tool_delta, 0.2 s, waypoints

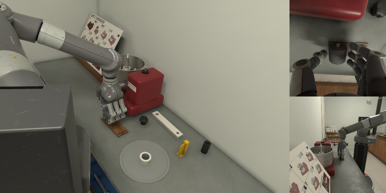R -95 640 753, 2 100 -2, 66 -3 -75, 66, tips 0 -45 176, 30 44 178, 0 44 178, -30 44 178. Base. Camera 691, 7 57 82, 99 -12 0

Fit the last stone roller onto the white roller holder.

R499500503500500500499t500499499i500499500m500500500r500500500
